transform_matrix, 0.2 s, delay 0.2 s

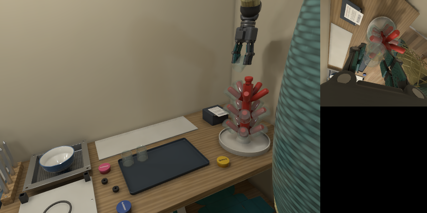R 558 -507 419, 0 20 -98, -99 13 2, 50. Camera 72 430 673, 70 -58 -42, -67 -74 -9
matrix: -0.132 -0.991 0.002 0.558 -0.971 0.129 0.203 -0.507 -0.201 0.025 -0.979 0.419; gripper: 0.050

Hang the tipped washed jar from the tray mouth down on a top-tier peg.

matrix: -0.181 -0.983 -0.002 0.491 -0.982 0.181 0.049 -0.576 -0.048 0.011 -0.999 0.405; gripper: 0.041
